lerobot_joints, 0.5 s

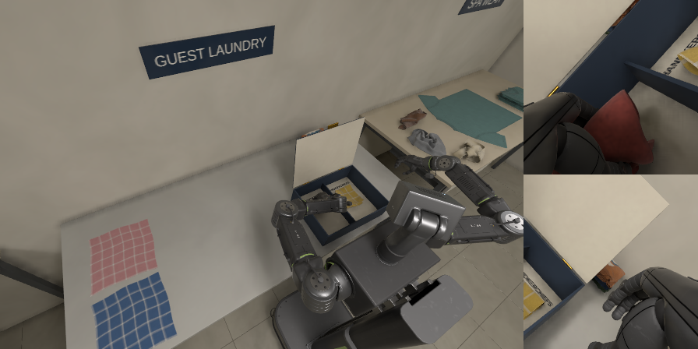R joints 82 123 -80 112 116 -47 -28, 340 -533 262, 20 4 -98, 97 17 20, 34, tips 13 16 104, 18 63 106, 3 62 105, -10 63 102, -23 65 91. L joints 76 -8 -106 89 34 -81 100, 438 -178 58, 7 -1 -100, -98 17 -7, 21, tips 12 -21 105, 18 -55 105, 3 -55 105, -11 -49 103, -23 -51 92. Torso joints 722. Base. Camera 7 469 1116, 54 -33 -77, -47 -88 5
{"right_j1.pos": 82.5, "right_j2.pos": 122.7, "right_j3.pos": -80.2, "right_j4.pos": 111.8, "right_j5.pos": 116.2, "right_j6.pos": -46.8, "right_j7.pos": -28.3, "right_grip.pos": 42, "right_thumb_x.pos": 12.6, "right_thumb_y.pos": 16.0, "right_thumb_z.pos": 104.3, "right_index_x.pos": 18.0, "right_index_y.pos": 62.8, "right_index_z.pos": 105.6, "right_middle_x.pos": 3.0, "right_middle_y.pos": 62.2, "right_middle_z.pos": 105.1, "right_ring_x.pos": -10.4, "right_ring_y.pos": 62.9, "right_ring_z.pos": 102.1, "right_little_x.pos": -23.0, "right_little_y.pos": 64.6, "right_little_z.pos": 91.3, "left_j1.pos": 76.3, "left_j2.pos": -8.4, "left_j3.pos": -105.9, "left_j4.pos": 89.3, "left_j5.pos": 34.2, "left_j6.pos": -80.6, "left_j7.pos": 100.2, "left_grip.pos": 26, "left_thumb_x.pos": 12.4, "left_thumb_y.pos": -21.0, "left_thumb_z.pos": 105.1, "left_index_x.pos": 17.7, "left_index_y.pos": -54.7, "left_index_z.pos": 105.4, "left_middle_x.pos": 3.3, "left_middle_y.pos": -54.5, "left_middle_z.pos": 105.4, "left_ring_x.pos": -11.0, "left_ring_y.pos": -49.4, "left_ring_z.pos": 103.0, "left_little_x.pos": -23.4, "left_little_y.pos": -50.5, "left_little_z.pos": 92.1, "t1.pos": 722.0, "forward.pos": 0.0, "left.pos": 0.0, "turn_left.pos": 0.0}

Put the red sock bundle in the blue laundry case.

{"right_j1.pos": 82.5, "right_j2.pos": 122.6, "right_j3.pos": -80.1, "right_j4.pos": 111.8, "right_j5.pos": 116.2, "right_j6.pos": -46.9, "right_j7.pos": -28.3, "right_grip.pos": 43, "right_thumb_x.pos": 12.9, "right_thumb_y.pos": 15.8, "right_thumb_z.pos": 104.6, "right_index_x.pos": 17.6, "right_index_y.pos": 62.5, "right_index_z.pos": 105.4, "right_middle_x.pos": 3.0, "right_middle_y.pos": 61.5, "right_middle_z.pos": 105.1, "right_ring_x.pos": -10.3, "right_ring_y.pos": 62.9, "right_ring_z.pos": 102.0, "right_little_x.pos": -22.9, "right_little_y.pos": 64.6, "right_little_z.pos": 91.3, "left_j1.pos": 74.2, "left_j2.pos": -9.7, "left_j3.pos": -109.0, "left_j4.pos": 90.2, "left_j5.pos": 33.0, "left_j6.pos": -81.0, "left_j7.pos": 104.0, "left_grip.pos": 8, "left_thumb_x.pos": 13.1, "left_thumb_y.pos": -25.1, "left_thumb_z.pos": 104.5, "left_index_x.pos": 17.5, "left_index_y.pos": -53.0, "left_index_z.pos": 105.4, "left_middle_x.pos": 3.3, "left_middle_y.pos": -54.7, "left_middle_z.pos": 105.2, "left_ring_x.pos": -10.8, "left_ring_y.pos": -48.2, "left_ring_z.pos": 102.5, "left_little_x.pos": -23.3, "left_little_y.pos": -50.3, "left_little_z.pos": 92.1, "t1.pos": 721.5, "forward.pos": 0.1, "left.pos": 0.1, "turn_left.pos": 0.0}
